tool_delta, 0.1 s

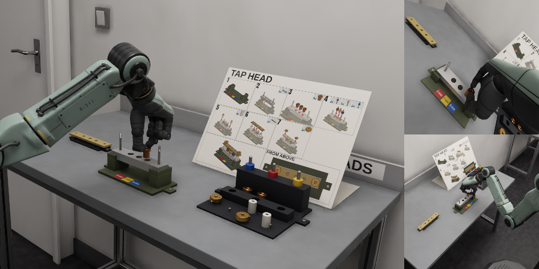R -112 368 1045, 0 100 0, 40 0 92, 7, tips 22 37 129, 24 72 131, 8 54 76, -13 52 68. Camera 453, 2 29 96, 100 -6 0

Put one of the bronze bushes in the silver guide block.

R499501503499500500493t501510495i501489495m500500500r500500500
